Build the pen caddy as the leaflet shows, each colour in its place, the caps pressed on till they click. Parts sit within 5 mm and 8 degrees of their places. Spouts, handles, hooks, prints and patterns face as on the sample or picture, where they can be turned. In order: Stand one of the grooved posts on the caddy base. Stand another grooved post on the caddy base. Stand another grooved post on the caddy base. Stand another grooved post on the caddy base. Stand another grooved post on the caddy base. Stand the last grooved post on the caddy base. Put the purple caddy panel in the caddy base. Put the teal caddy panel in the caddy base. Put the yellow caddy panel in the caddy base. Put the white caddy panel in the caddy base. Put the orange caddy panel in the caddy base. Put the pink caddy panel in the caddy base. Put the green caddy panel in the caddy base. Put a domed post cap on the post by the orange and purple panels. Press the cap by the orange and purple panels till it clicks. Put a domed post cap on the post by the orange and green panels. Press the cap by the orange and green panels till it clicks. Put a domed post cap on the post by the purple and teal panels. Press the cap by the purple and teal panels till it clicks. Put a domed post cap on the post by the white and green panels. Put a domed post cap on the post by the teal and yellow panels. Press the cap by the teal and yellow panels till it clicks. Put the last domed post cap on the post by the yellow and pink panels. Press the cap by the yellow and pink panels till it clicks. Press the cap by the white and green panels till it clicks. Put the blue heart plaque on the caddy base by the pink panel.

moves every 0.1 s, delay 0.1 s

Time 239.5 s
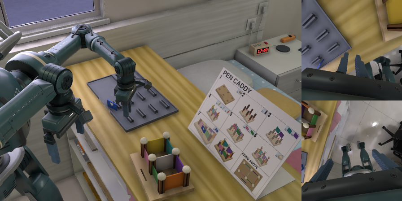C537 R446667416500600499461499408110e404623355 L478720519501600500468500405020e429662577

L480507546500515501500
L481507546500515500500
L480508545500515500500
L481510542501514500500
L488514528501509500500
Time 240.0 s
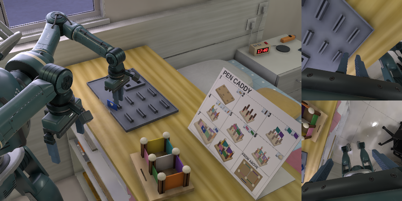C537 R446667416500600499461499408110e404623355 L468725545500600499443500418020e404651581

L495517514500504500500e495501500
L499512504
L500504501
L500501500501500500500
L500500500
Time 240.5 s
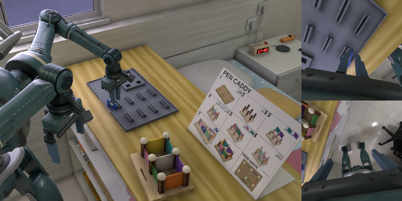C537 R446667416500600499461499408110e404623355 L465731553501600499436500423020e399650581

hold
L500501500
L499507500
L498514500499501500500
L498517500
